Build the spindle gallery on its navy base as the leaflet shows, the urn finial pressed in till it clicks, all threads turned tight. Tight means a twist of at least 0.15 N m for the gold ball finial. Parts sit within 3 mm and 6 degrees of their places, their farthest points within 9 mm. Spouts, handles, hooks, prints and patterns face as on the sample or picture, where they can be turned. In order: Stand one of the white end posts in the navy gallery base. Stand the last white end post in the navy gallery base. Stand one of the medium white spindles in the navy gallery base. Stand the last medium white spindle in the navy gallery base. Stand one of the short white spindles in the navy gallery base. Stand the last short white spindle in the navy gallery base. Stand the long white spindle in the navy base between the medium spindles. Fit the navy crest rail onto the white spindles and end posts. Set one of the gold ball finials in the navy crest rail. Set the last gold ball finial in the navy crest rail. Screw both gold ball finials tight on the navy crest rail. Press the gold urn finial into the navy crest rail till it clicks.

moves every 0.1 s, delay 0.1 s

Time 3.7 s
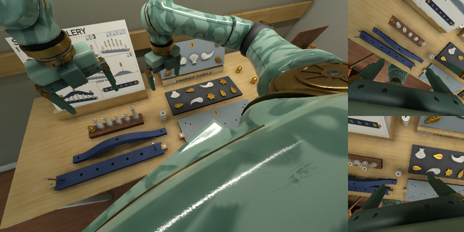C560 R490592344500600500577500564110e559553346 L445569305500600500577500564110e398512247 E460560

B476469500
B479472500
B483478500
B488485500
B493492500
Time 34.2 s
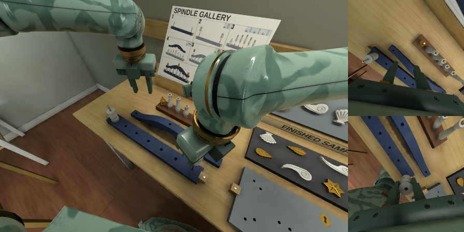C550 R512576283495600508582499558029e587522283 L472572342500600508600500491042e406510306 E513550

R500502500
R500504499
R500505499
R500505500
R500506500
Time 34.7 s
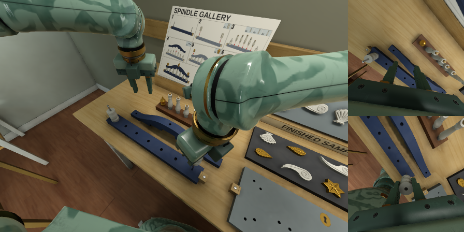C550 R512577283495600508582499558029e588523284 L472572342500600508600500491042e407510306 E513550

R500506500
R500499500
hold
hold
hold
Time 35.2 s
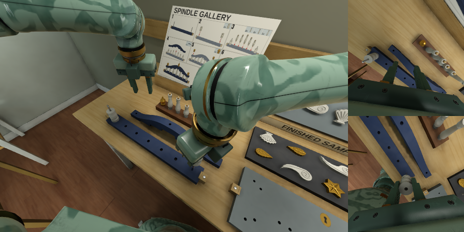C550 R512578283495600508582500558029e588524284 L472573342500600508600500491042e407510306 E513550

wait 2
R500502500
R500507500
R500515500
R500524500
R500529499
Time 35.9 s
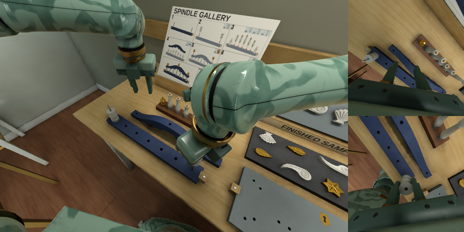C550 R512580284495600508582499558029e588526284 L472572342500600508600500491042e407510307 E513550

R500531499
R500529499e501528502
R500526499
R500521500
R500516499
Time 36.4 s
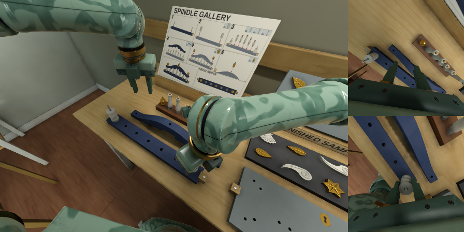C550 R512593283495600508582499558029e587536285 L472572342500600508600500491042e406510306 E513550

R500514499
R500513500
R500509500
hold
hold
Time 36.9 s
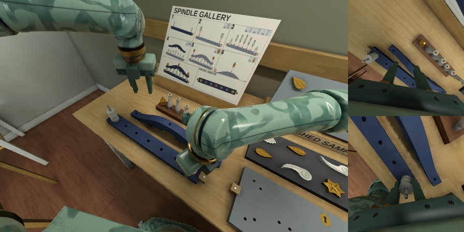C550 R512598283495600508582499558029e587540285 L472572342500600508600500491042e406510307 E513550

R500501500
R500499500500500500527 L500500500500500500514
hold
R500499499
hold
R500498499 L500498499
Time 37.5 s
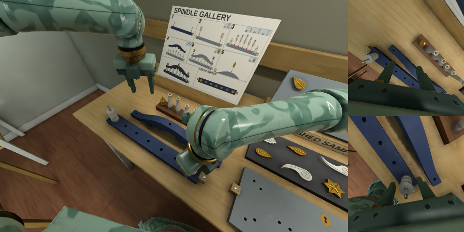C550 R512598283495600508582499558056e587540285 L472572342500600508600500491056e406510306 E513550

R500490500 L500490499
R501481500 L500482500
R503473498 L503479500
R508469497e509477495 L508483501500499500500
R521466496499500500500e521477487 L519493503499495500500
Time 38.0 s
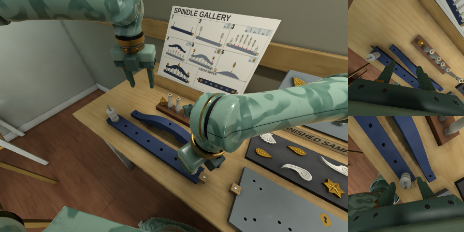C550 R514589283495600508582499558056e588533285 L473565342500600508600500491056e407507305 E513550

R535467494498500499500e532477479 L530504504498491500486
R544471492498500498500e540480472 L540515505497488500500
R548476491497500498500e544486466 L544522506497486500500
R551480492e545491459 L544525506498485500500
R552483491498500498500e544495455 L540524506498486499500
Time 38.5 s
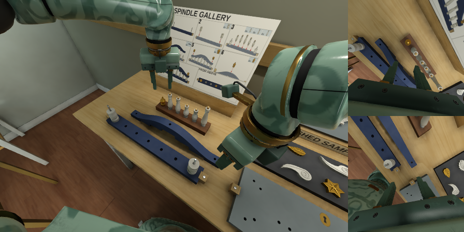C550 R534573280496600505581500558056e606523272 L492572345499600503599501511042e425506311 E513550

R552484490497500498500e538498453 L530518504498489499500
R552485490497500498500e534503451 L519513502499493499500
R550486491498500498500e528503451 L510506502
R546488492498500498500
R535491494498500498500 L500500499
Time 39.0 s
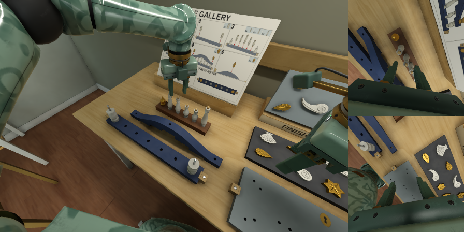C550 R562565275498600502581500558056e626523246 L504579346500600500597501525042e440511314 E513550

R523495496
R512498498
hold
hold
hold
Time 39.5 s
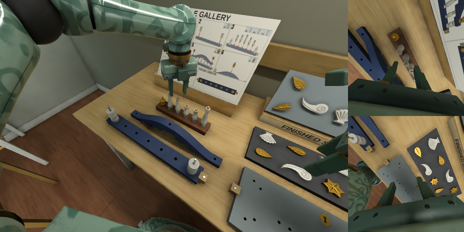C550 R571563273500600501581500558056e630524235 L504579346500600500597500525042e440511314 E513550

R500499500
L500500500
L500506499
L501513498
L501518498
L501520499
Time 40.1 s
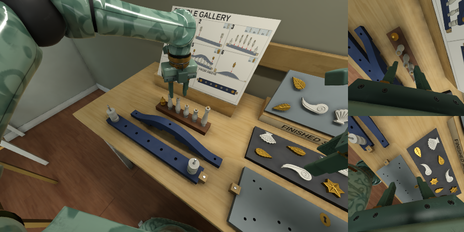C550 R571563273500600501581500558056e630524235 L504582346500600500597500525042e440512315 E513550

L500518499
L500513499
L499507499
hold
hold
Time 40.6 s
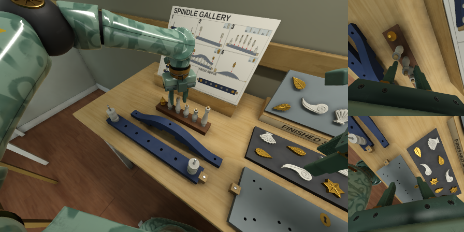C550 R571563273500600501581500558056e630524235 L504590346500600500597500525042e441517316 E513550

L500499500500500499460
L500499500500500499460
L500499499500500500475
hold
L500498500
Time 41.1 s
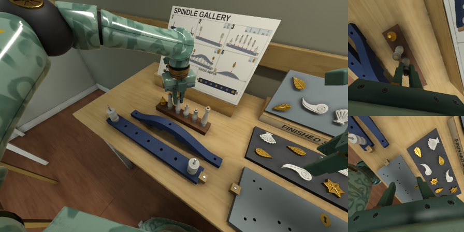C550 R571563273500600501581500558056e630524235 L504590346500600500597500525015e440517316 E513550

L500492500
L499483499
L496475497
L490470493
L480470487500499500500
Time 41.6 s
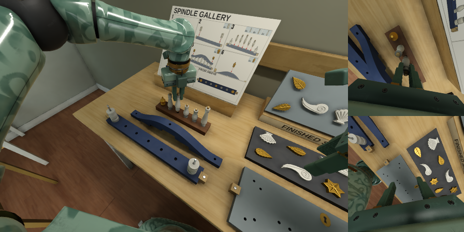C550 R571563273500600501581500558056e630524235 L504584345500600500597500525016e439513315 E513550

L471474480
L464481476
L460486473
L459491472
L458495472
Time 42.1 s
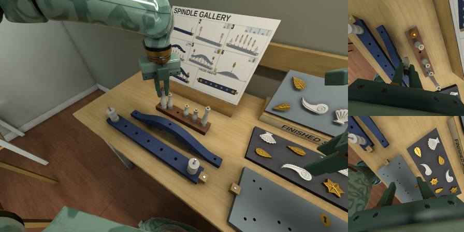C550 R571563273500600501581500558056e630524235 L488572335501600501597499526016e420504309 E513550

L458500472498499501500
L459505473
L466512477
L474518482
L485519489
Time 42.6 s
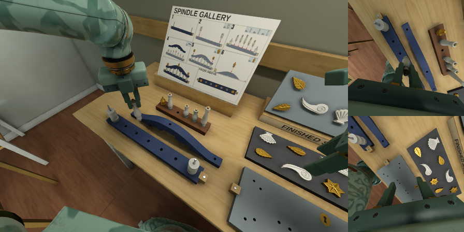C550 R571563273500600501581500558056e631524235 L467573322500600500596500527016e398505299 E513550

L493516494500500500500
L498509498
hold
hold
hold
L499509500
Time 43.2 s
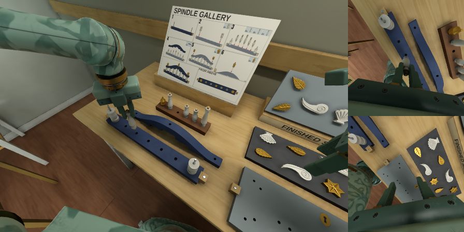C550 R571563273500600501581500558056e630524235 L462580319500600500596500527016e394509298 E513550

L499518500
L499519500
L500515500
L500512499
L500511499
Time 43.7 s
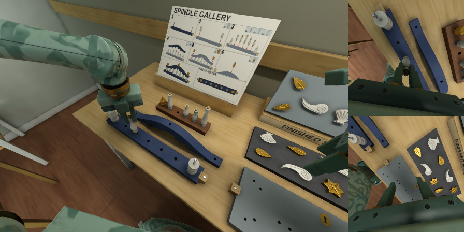C550 R571563273500600501581500558056e630524235 L462587319500600500596500527016e394513300 E513550

L500510499
L500511499
L500509499
hold
hold
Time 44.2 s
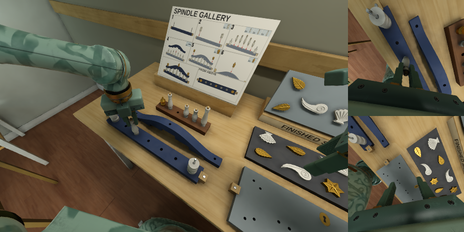C550 R571563274500600501581500558056e630524235 L462591319500600501596500527016e395515302 E513550

L499504499
L500501499499500500510
L500501499499500500505
L500498500
L500490499
L500481500
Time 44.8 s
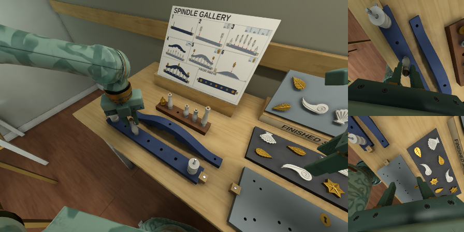C550 R571563273500600501581500558056e630524235 L462590319500600499596500527021e395515301 E513550

L501476501
L504476504500501500522
L512480513500505500500
L522485523500509500500
L530491531500513500500
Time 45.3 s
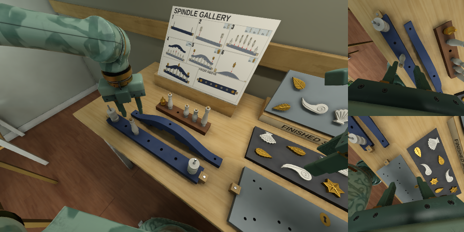C550 R571563273500600501581500558056e631524235 L466579323501600500598500522043e397509300 E513550

L536496536501516500500
L537500538501518500500
L537503539501518500500
L536504537501517500500
L533504533501515500500
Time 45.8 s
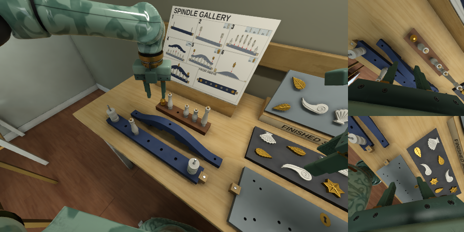C550 R571563273500600501581500558056e630524235 L486578342500600499600500491043e418511311 E513550

L525503526501512499500
L516502517501508499500
L508501509501504500500
hold
hold
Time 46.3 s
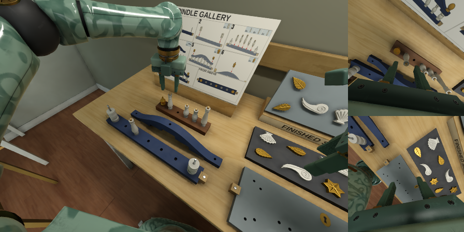C550 R571563273500600501581500558056e630524235 L496579352500600499597500475043e433517316 E513550

hold
L499506499
L500513498
L500519498
L500521499
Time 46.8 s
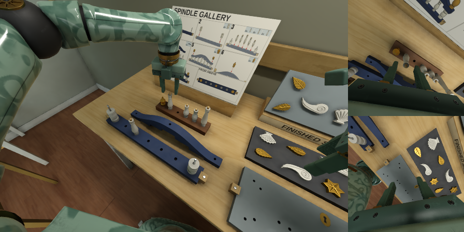C550 R571563273500600501581500558056e630524235 L496583352500600500597500475043e433518316 E513550

L500518499e501508502
L500513499e501504501
L500506499
hold
hold
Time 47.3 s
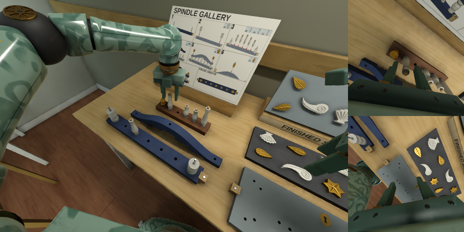C550 R571563273500600501581500558056e630524235 L496590352500600500597500475043e433522317 E513550

L499500500500500500460
L499500500500500500460
L500500499501500500478
L500499499
L500495499
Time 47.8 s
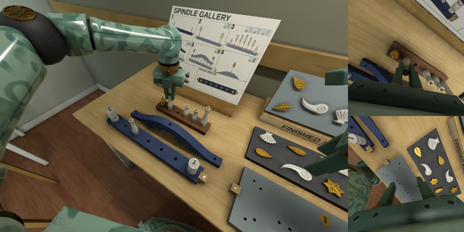C550 R571563273500600501581500558056e630524235 L496590352500600500597500475015e433522317 E513550

L500487500
L500476498
L499465494
L497462486
L496464476499500500500
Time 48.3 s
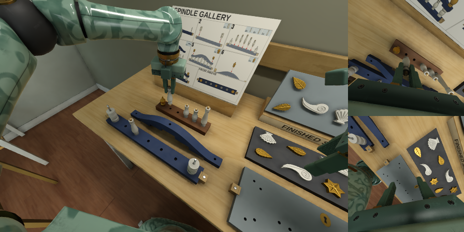C550 R571563273500600501581500558056e630524235 L496579350500600501597500475015e432516316 E513550

L494471465
L493480455
L492490450
L492497448
L492503447
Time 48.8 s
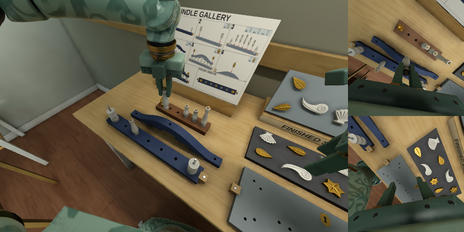C550 R571563273500600501581500558056e630524235 L492567329500600501597500475015e423505310 E513550

L491507447
L492513452
L494520459
L495523471
L497521484
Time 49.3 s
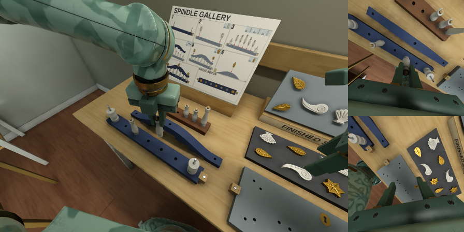C550 R571563273500600501581500558056e630524235 L488574304500600501597500475015e418501307 E513550

L499514493
hold
L500501499
hold
hold
L501506499
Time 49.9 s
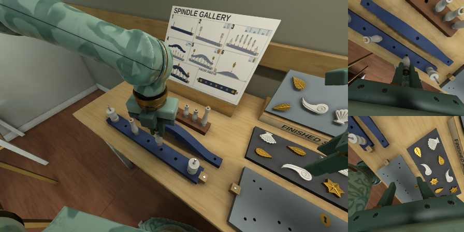C550 R571563273500600501581500558056e630524235 L488580301500600500597500475015e418504308 E513550

L501513498
L501517499
L501516499
L500513499
L500509499
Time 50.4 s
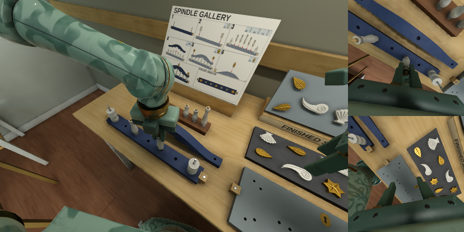C550 R571563273500600501581500558056e630524235 L488587301500600500597500475015e420507310 E513550

L500508499
L500509499
L500510500
L499510500
L499507499
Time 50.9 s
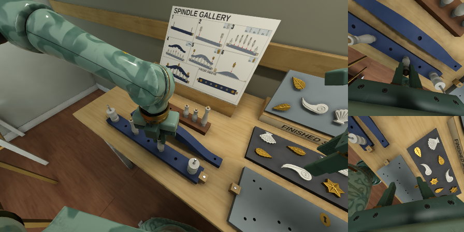C550 R571563273500600501581500558056e630524235 L488591301500600500597500475015e421510312 E513550

L499507499
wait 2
L499504499
L500501500499500500510
L500501500500500500505
L500500499500500500500
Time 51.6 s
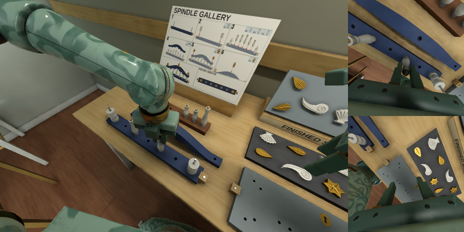C550 R571563273500600501581500558056e630524235 L489591301500600500597500475023e421510312 E513550

L499499499
L499498500
L500491500
L500482500
L501477501
